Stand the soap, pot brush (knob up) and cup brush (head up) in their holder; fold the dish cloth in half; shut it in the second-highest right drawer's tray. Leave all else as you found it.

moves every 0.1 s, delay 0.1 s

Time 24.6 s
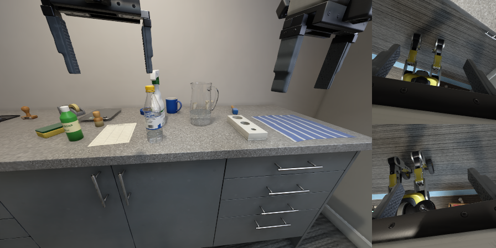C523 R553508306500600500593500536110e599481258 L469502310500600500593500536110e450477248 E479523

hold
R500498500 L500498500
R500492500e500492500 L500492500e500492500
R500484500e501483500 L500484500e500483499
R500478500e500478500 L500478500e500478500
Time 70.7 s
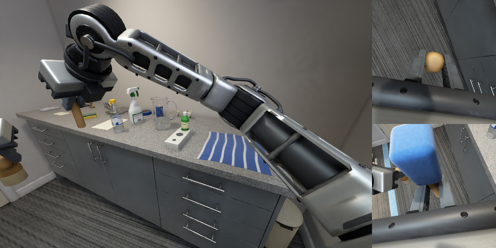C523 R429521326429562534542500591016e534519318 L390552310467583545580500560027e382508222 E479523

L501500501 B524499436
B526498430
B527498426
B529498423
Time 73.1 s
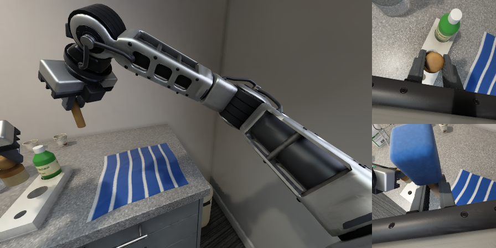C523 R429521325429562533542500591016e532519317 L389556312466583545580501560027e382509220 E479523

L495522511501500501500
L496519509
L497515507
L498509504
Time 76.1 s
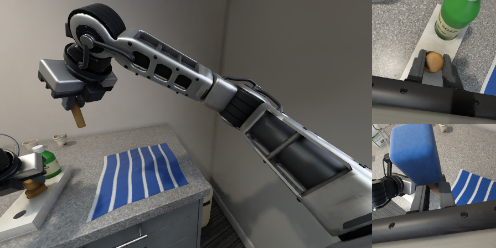C523 R429521326429562533542500591016e532519317 L389578316465582546580501560027e380518226 E479523

hold
hold
E501501
E514511
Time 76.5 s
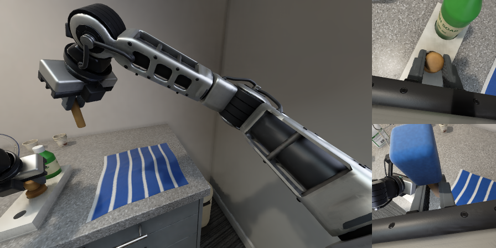C523 R429521326429562534542500591016e532519317 L389578316465582545580501560027e380518226 E479523

E541533
E572558
E593574
E594575
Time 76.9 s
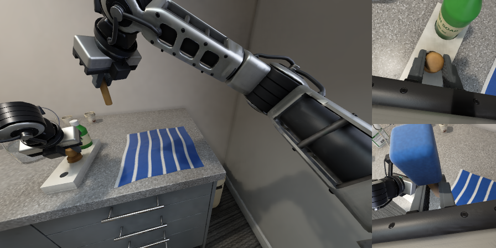C534 R456516341439562550563500577016e554514308 L414573342477582552592501538027e384513257 E493534

E574559
hold
hold
hold
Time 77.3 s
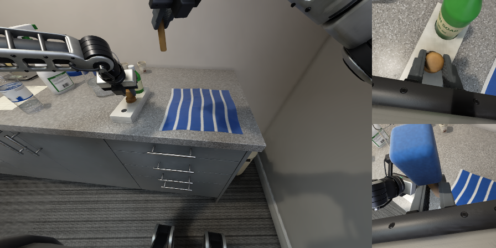C546 R486512351454562563581500559016e572510294 L446569362491582556599501514027e395509287 E508546

hold
hold
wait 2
L500501499500500500527
hold
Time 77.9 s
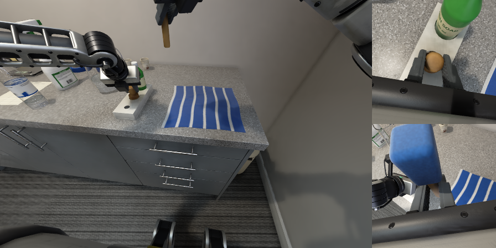C546 R487511351454562564581500559016e573510294 L446569362492582556599501513039e395509288 E508546

hold
L500499501
L500494497
L502483490
